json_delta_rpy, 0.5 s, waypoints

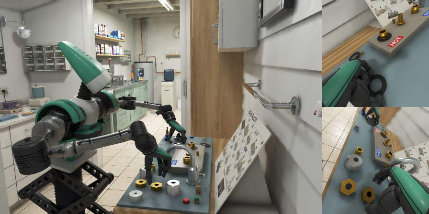R 506 -282 56, -1 0 -100, 39 92 0, 58, tips 15 10 124, 23 83 125, 6 84 125, -10 40 66, -22 39 60. L 503 240 10, -9 -23 -97, -94 34 0, 33, tips 16 -14 110, 16 -79 110, 6 -44 74, -10 -40 66, -22 -38 59. Base. Camera 713 -1161 470, -20 96 -17, 98 20 -2

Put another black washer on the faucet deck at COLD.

{"right": {"position": {"x": 0.6, "y": 0.1, "z": 0.1}, "thumb": {"thumb_x": 0.2, "thumb_y": -0.9, "thumb_z": -0.2}, "index": {"index_x": -0.2, "index_y": 0.6, "index_z": -0.3}, "middle": {"middle_x": -0.1, "middle_y": -0.2, "middle_z": 0.6}, "ring": {"ring_x": 0.0, "ring_y": 0.0, "ring_z": -0.8}, "little": {"little_x": 0.2, "little_y": 0.0, "little_z": 0.1}}, "left": {"position": {"x": 7.6, "y": -22.9, "z": 31.9}, "rotation": {"roll": -0.1, "pitch": -0.3, "yaw": 0.0}, "grip": 0.18, "thumb": {"thumb_x": -0.6, "thumb_y": -6.1, "thumb_z": -0.2}, "index": {"index_x": 0.2, "index_y": 6.7, "index_z": -2.1}, "middle": {"middle_x": 0.0, "middle_y": 0.0, "middle_z": -3.0}, "ring": {"ring_x": 0.0, "ring_y": 0.0, "ring_z": -3.0}, "little": {"little_x": 1.0, "little_y": -1.0, "little_z": -2.0}}, "base": {"forward": 0.0, "left": 0.1, "turn_left": 0.0}}
